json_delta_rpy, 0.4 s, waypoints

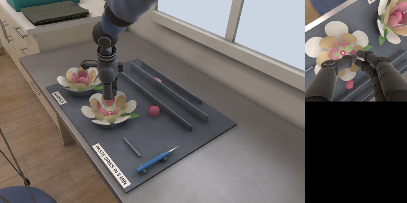R 438 -374 101, 18 19 -97, 81 54 25, 0, tips 0 -10 176, 15 10 177, -15 7 178. Base. Camera -132 -900 634, 69 41 -60, 53 -85 3

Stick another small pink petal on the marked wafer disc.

{"arm": {"position": {"x": 0.7, "y": -0.2, "z": -2.9}, "rotation": {"roll": 0.1, "pitch": 0.0, "yaw": -0.1}, "thumb": {"thumb_x": 0.0, "thumb_y": 2.5, "thumb_z": -1.4}, "index": {"index_x": 0.0, "index_y": -1.7, "index_z": -0.7}, "middle": {"middle_x": 0.0, "middle_y": -3.2, "middle_z": -1.6}}, "base": {"forward": -0.1, "left": 0.0, "turn_left": 0.0}}
